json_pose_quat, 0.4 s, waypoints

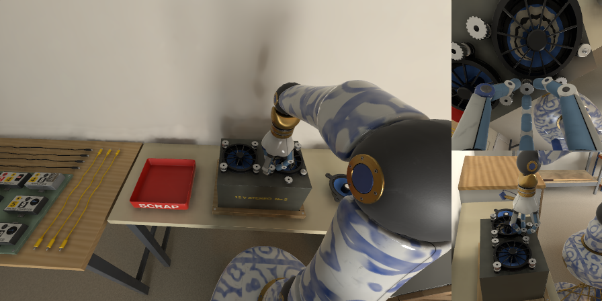R 426 25 214, 0 0 -100, -90 -43 0, 26, tips 0 -20 147, 18 10 146, -19 11 146. Base. Camera 20 155 711, 69 4 -73, 5 -100 0
{"arm": {"position": [0.426, 0.025, 0.214], "rotation": [0.001, -0.846, 0.533, -0.001], "gripper": 0.026, "thumb": [0.000, -0.020, 0.147], "index": [0.018, 0.010, 0.146], "middle": [-0.019, 0.011, 0.146]}, "base": [0.000, 0.000, 0.000]}

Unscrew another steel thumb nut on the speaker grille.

{"arm": {"position": [0.427, 0.026, 0.212], "rotation": [0.001, -0.854, 0.520, -0.001], "gripper": 0.020, "thumb": [0.000, -0.017, 0.147], "index": [0.016, 0.010, 0.147], "middle": [-0.017, 0.011, 0.146]}}
